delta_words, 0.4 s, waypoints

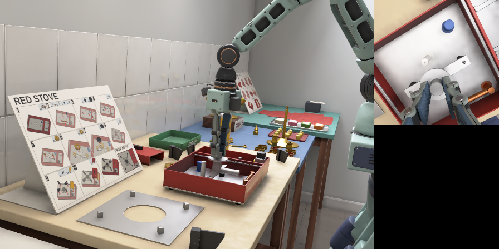R 119 302 1176, 0 100 -1, 60 1 80, 23. Base. Camera 1236, 2 19 98, 100 -8 0

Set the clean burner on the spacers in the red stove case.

R left 1 down 4 tipaway 0 close 11 B500500500
